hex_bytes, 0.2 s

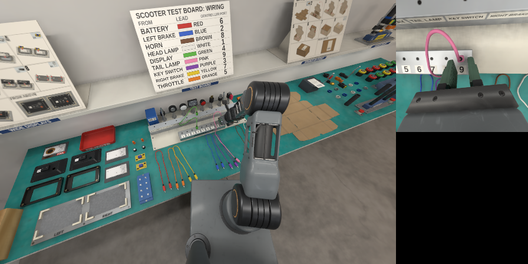R 167 693 577, -23 87 44, 88 -1 48, 25. Base. Head 0 55. Camera 1559, 0 82 57, 100 0 0

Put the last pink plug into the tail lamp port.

8027F56D280D72D7E9934800800800800800
